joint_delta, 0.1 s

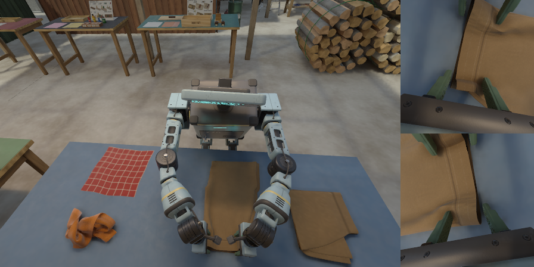R joints 120 6 -93 37 -73 80 -60, 680 -64 825, -5 30 -95, 100 0 -5, 61. L joints 117 6 -79 39 93 -85 -60, 681 66 831, -3 -28 -96, -100 2 3, 61. Torso joints 324. Base. Camera 892 -48 1736, -69 -7 -72, -6 100 -4

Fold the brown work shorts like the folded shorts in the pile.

R498492500491499498499500 L499509501511499499502500 B500500500
